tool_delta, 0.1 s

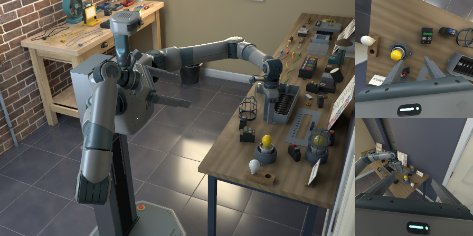R -14 598 1124, 83 43 35, 27 23 -93, 128. L 393 974 1530, 0 100 -1, -2 1 100, 71. Base. Camera 1155, -2 53 85, 100 4 0

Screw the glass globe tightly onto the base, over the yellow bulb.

R500500500500500500500 L486575498499500445504 B500500500
